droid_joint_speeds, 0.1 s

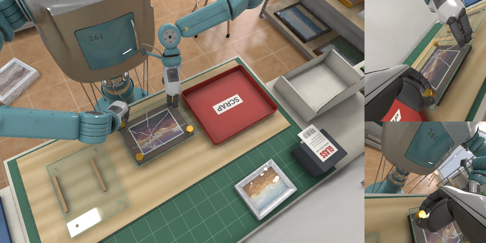R joints 102 35 -107 99 129 -64 -82, 399 -95 67, 0 0 -100, -66 75 0, 17, tips 14 30 124, 24 62 125, 7 62 126. L joints 106 38 -114 138 41 -72 96, 396 96 66, -1 0 -100, -95 30 1, 17, tips 15 -30 124, 24 -62 125, 6 -62 125. Torso joints 288. Base. Camera 770 -130 768, -35 28 -89, 51 86 6

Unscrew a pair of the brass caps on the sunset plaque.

[0.00, -0.68, 0.00, -0.59, -0.02, -1.15, -1.49, 0.98, 0.000, 0.000, 0.000, 0.000, 0.000, 0.000, 0.000, 0.000, 0.000, -0.04, -0.86, 0.16, -0.36, 0.81, -1.32, 1.97, 0.98, 0.000, 0.000, 0.000, 0.000, 0.000, 0.000, 0.000, 0.000, 0.000, -0.005, 0.000, 0.000, 0.00]
